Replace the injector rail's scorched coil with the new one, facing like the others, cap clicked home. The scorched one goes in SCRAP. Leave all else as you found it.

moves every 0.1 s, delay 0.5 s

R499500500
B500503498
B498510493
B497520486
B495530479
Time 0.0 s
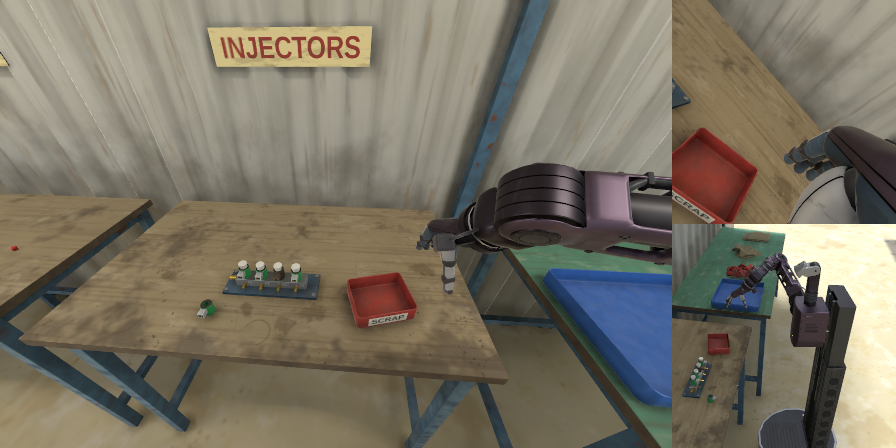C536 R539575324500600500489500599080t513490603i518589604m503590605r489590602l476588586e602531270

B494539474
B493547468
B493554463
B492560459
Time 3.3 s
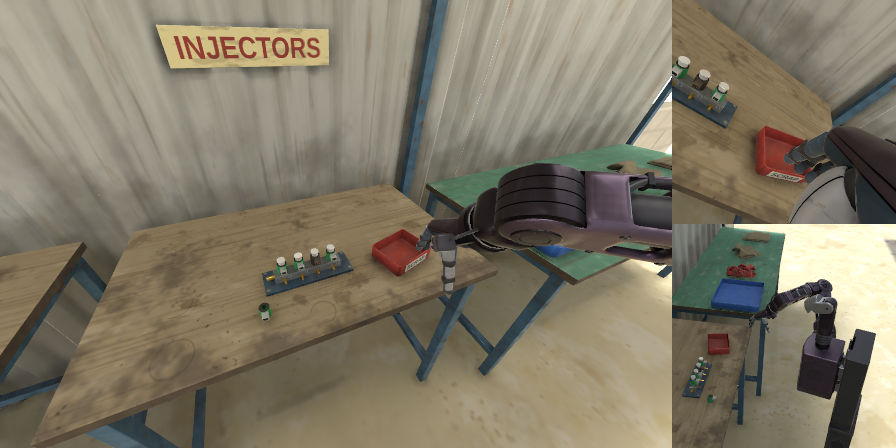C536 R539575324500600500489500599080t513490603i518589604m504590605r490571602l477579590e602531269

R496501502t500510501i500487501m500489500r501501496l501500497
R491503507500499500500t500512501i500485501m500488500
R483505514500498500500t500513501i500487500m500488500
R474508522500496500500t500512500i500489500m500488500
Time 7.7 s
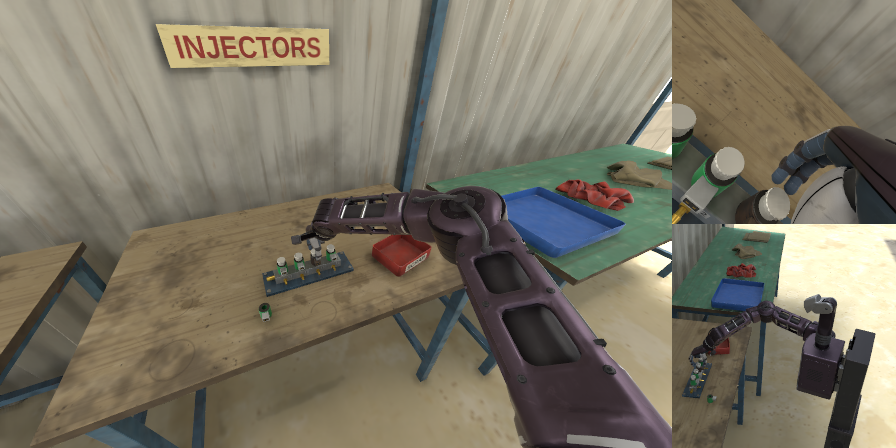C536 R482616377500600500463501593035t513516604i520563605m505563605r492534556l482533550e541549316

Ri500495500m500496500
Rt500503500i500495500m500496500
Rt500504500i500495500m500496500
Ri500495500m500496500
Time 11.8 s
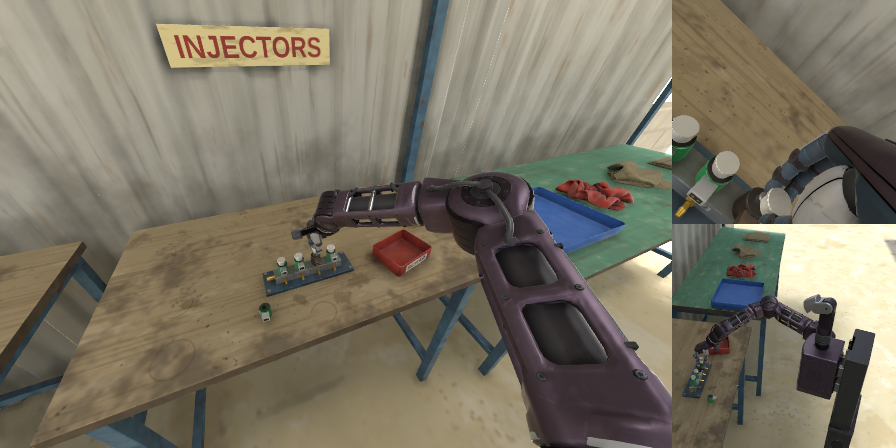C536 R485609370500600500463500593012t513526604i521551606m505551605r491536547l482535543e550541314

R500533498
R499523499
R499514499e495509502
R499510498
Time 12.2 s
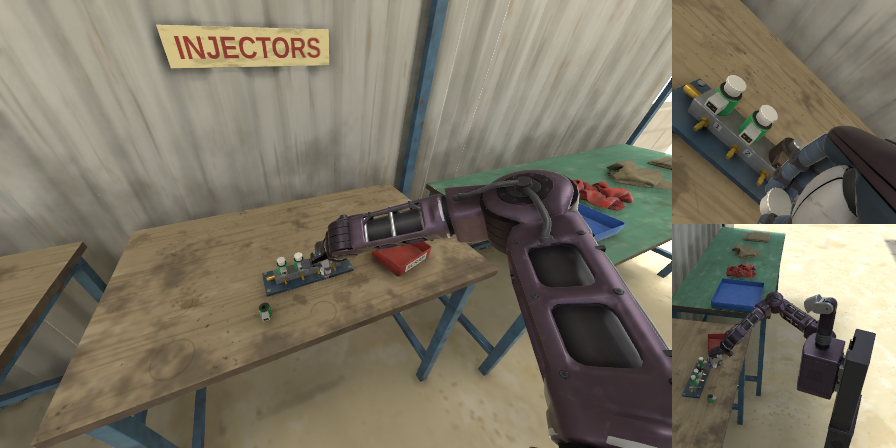C536 R490619357500600500463500593012t513525604i520550606m505550605r491536547l482535543e556546314

hold
hold
R500501499t501510497
Rt501511497i498492497
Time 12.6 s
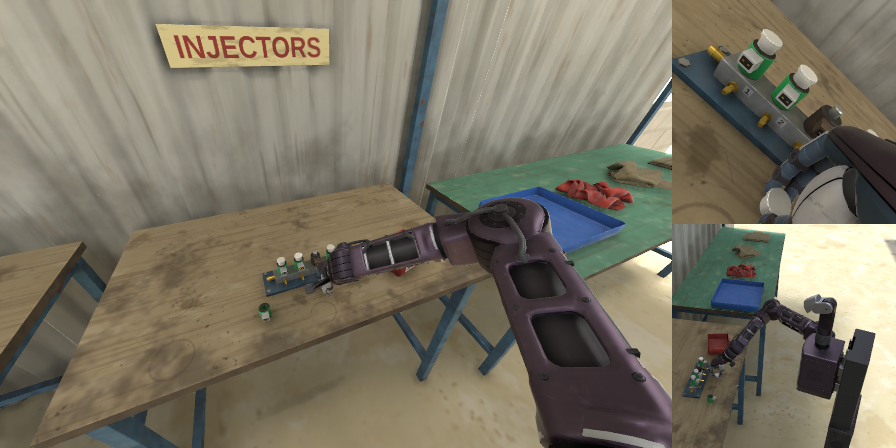C536 R491631356500600500463500593013t513525605i521550606m505551605r491536547l482535543e555554315

Rt502512496m499496499
R499500499
hold
Ri498491497
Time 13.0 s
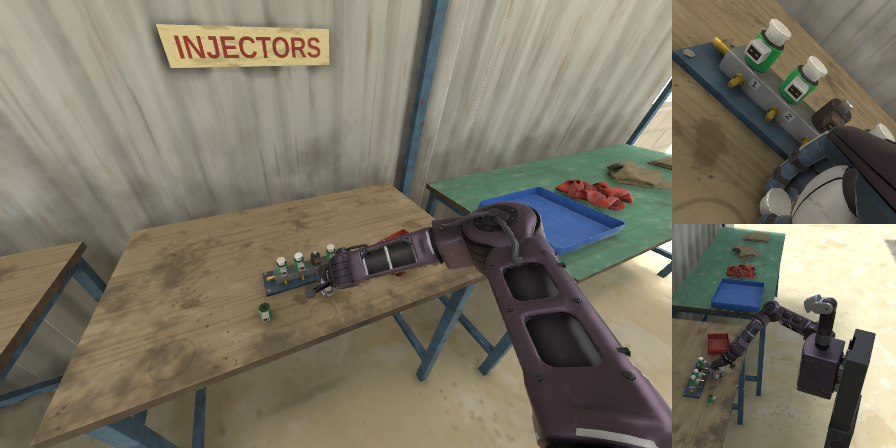C536 R491633356500600500463500593013t513525605i521550606m505551605r491536547l482535543e554554315

hold
Rt501507498i498495498m500498499
Rt500501500i500499500m500499500
Rt500498500i500502500m500502500
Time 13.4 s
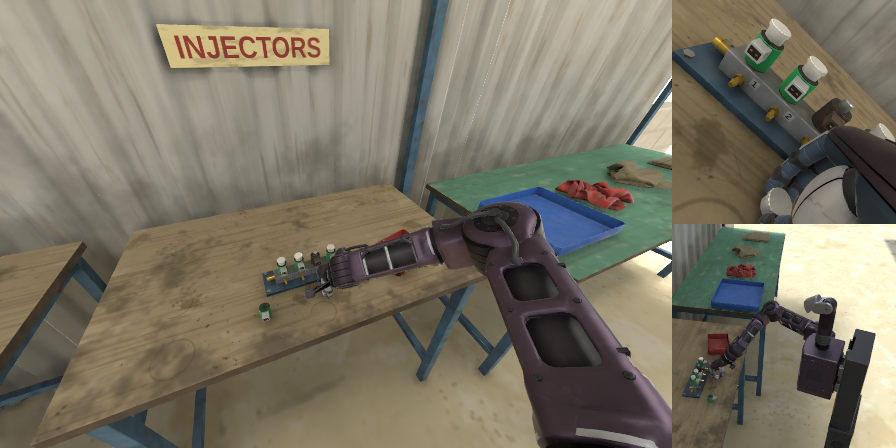C536 R491633356500600500463500593012t513526604i521550606m505550605r491536547l482535543e554554315

Rt500497500i500504500m500504500
Rt500493500i500511500m500510500r500499501l500499501
Rt500488500i501517499m500514500l500500502
Rt500492500i500516499m501511500r500500504l500499503
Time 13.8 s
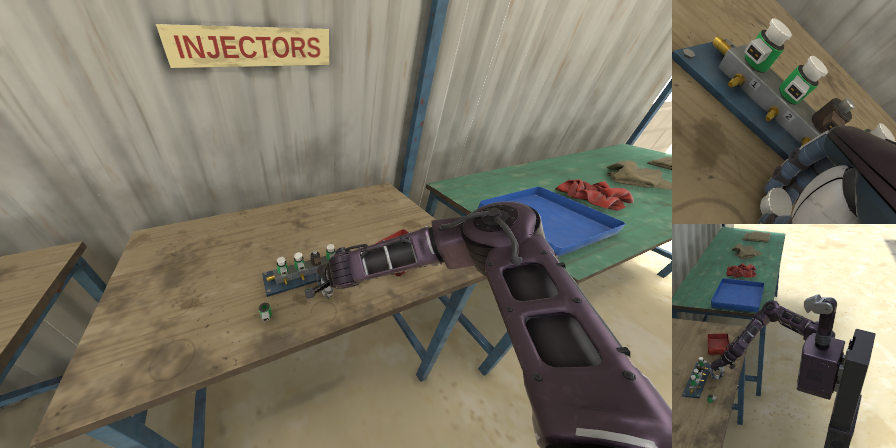C536 R491633356500600500463500593013t513525604i521551606m504550605r491536547l482535543e554554315

Ri499511499m501505500r500499503l501497504
Ri499500500m501502500r500499506l501498504
Ri499496501l500500503
R499497499t500494500i500501501m500508500r500500504l500500502
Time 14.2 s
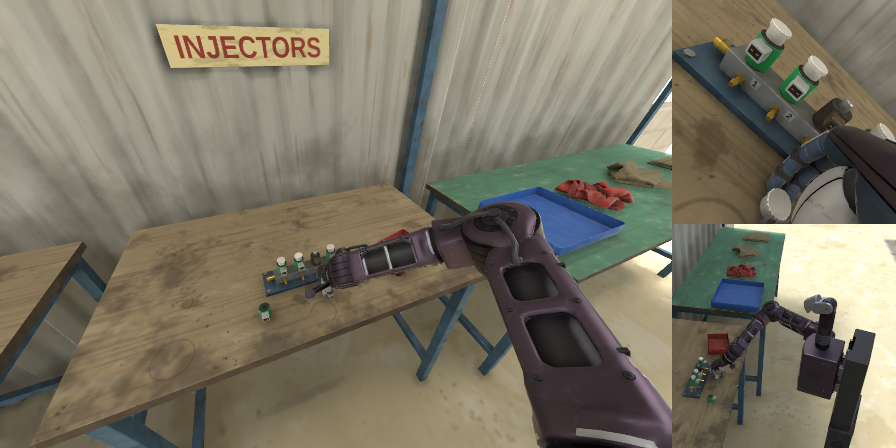C536 R491633356500600500463500593029t513518604i521560605m504560605r492535547l481535544e554554315

R500491499m500508500
R500482500m500505500r500500501l501500501
R500472499
R499463501m500499500
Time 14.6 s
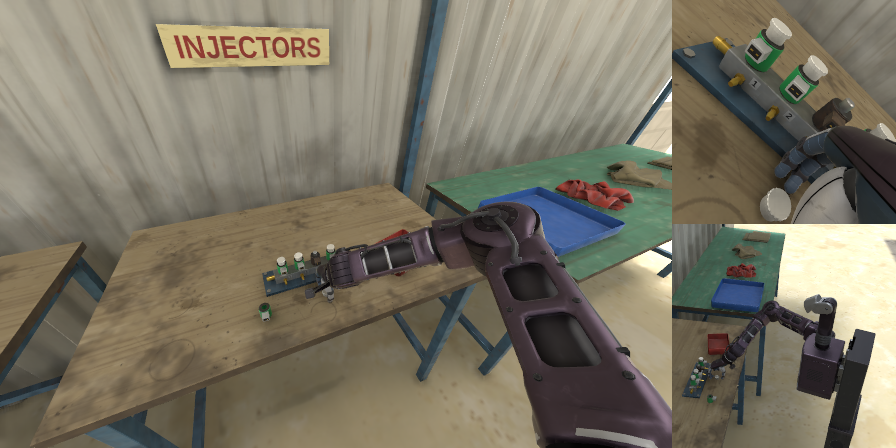C536 R491633356500600500463500593040t513513604i520567605m505565605r492534553l482533548e554554315

R496458506e499469495
R492460516
R486470529
R484486537
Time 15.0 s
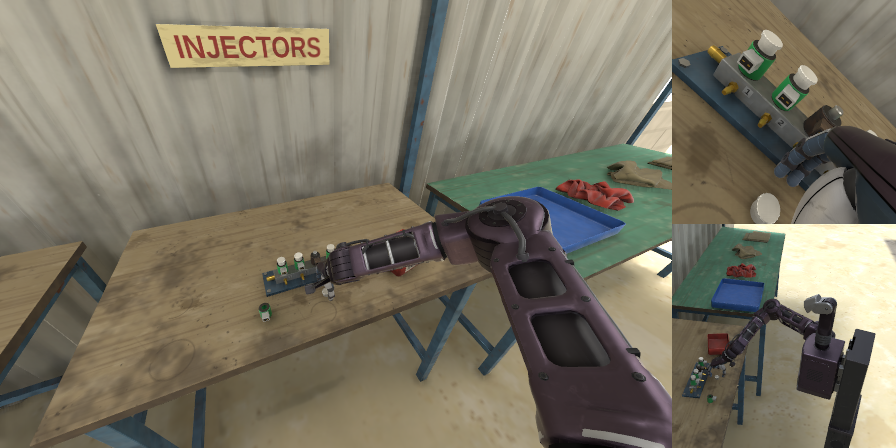C536 R491626356500600500464500593050t513508604i520570606m505572605r492534555l482533550e556550314

R484498538
R488509530
R493519517
R497524506
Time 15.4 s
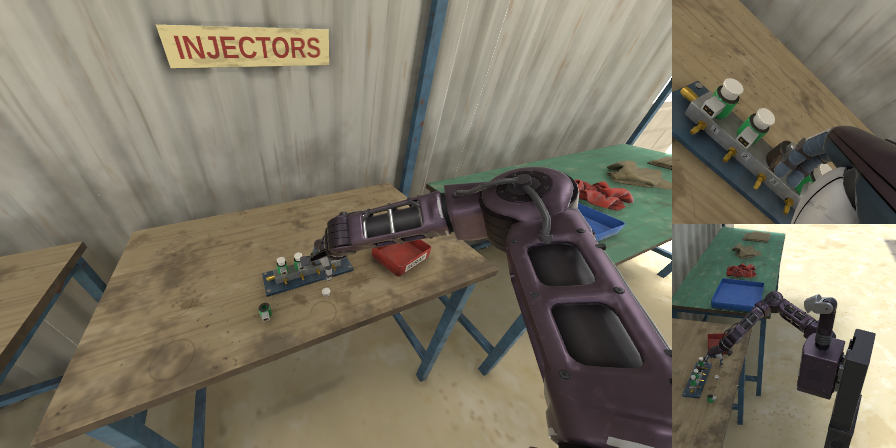C536 R488611363500600500463500593050t513508604i520570606m505571605r492534555l482533550e552540313

R499521500e494511502
R499515499
R499507499
hold
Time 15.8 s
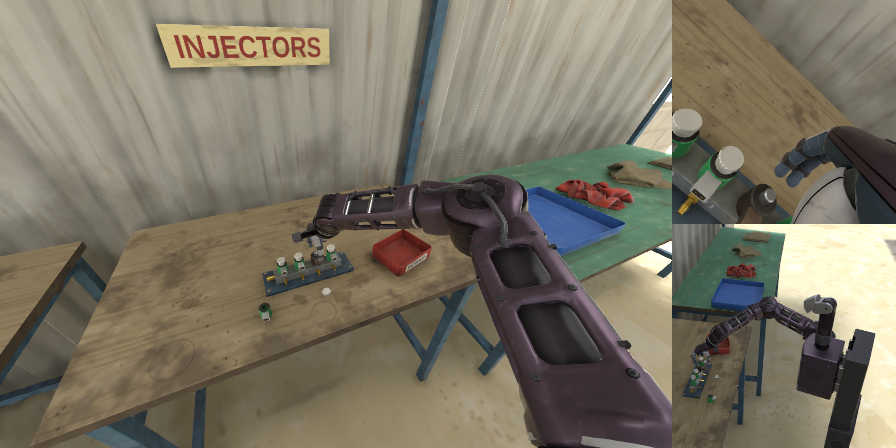C536 R484614375500600499463501593050t513508604i520570606m505571605r492534555l482533550e544547316

hold
Rt500506500i500496500m500495500
R499499499
Ri500496500m500495500
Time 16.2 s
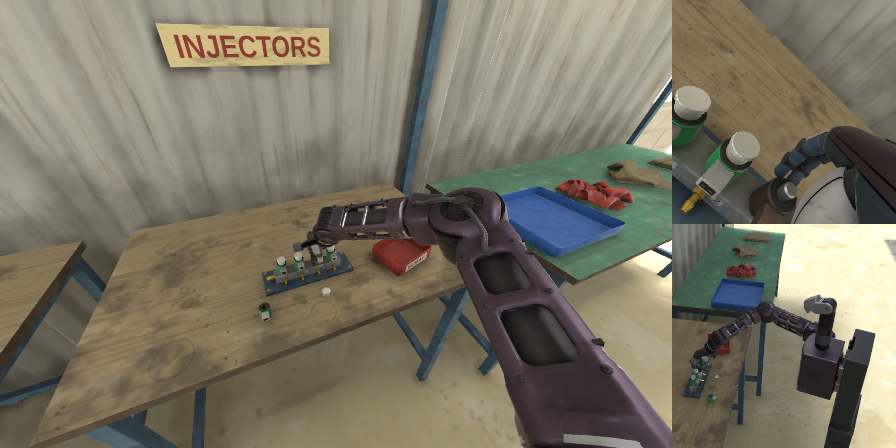C536 R483620376500600500463500593050t513508604i520570606m505571605r492534555l482533550e542550316

Rt500504500i500494500m500495500
Rt500504500m500495500
Rt500499500i500497500m500495500
Rt500504499i499498499m500499499
Rt501510499i499496499m500497499r500500498l500500499
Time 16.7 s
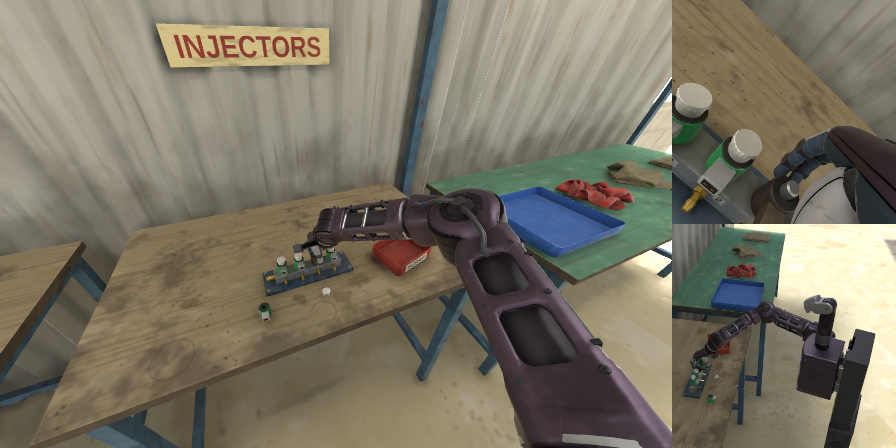C536 R483621376500600500463500593042t513512604i520567606m505567605r492534555l482533550e542550316

Rt501516498i499494499m500495499l500500498
Rt501514498m500495499r500500497
Rt501514498i499491499m500493498l501500498
Rr500500498l501500498
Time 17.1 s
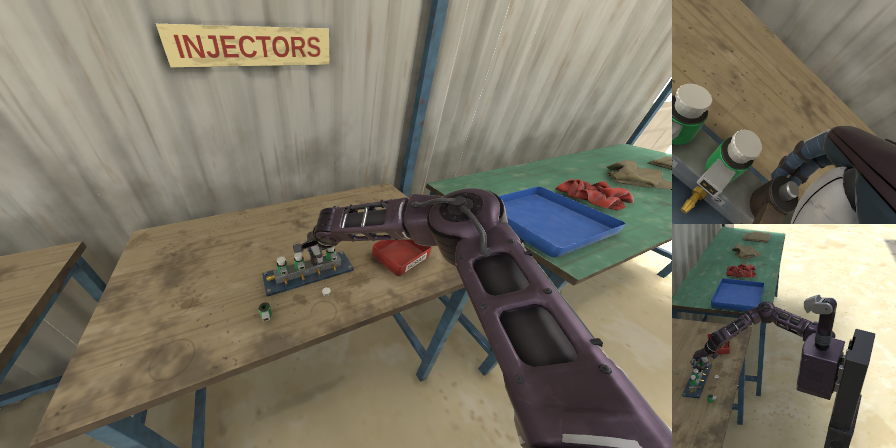C536 R483621376500600500463500593039t513512604i520564606m505563606r492534555l482533550e542550316

Rr500500498
hold
Rr500500498l500500498
hold
R499492499
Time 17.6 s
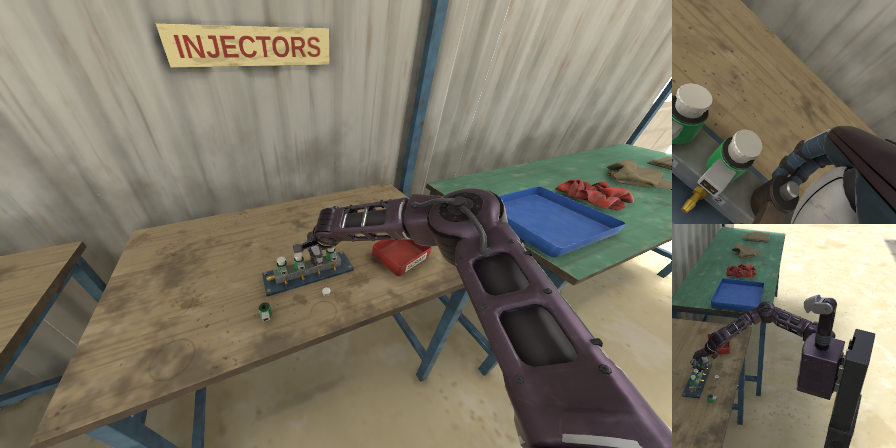C536 R483621376500600500463500593036t513514604i520564606m505564605r492534552l483533547e542550316

R499483499r500501498l500501499
R500473499
R501467499
R512469501
R527476504r499501499l500501499e522487495
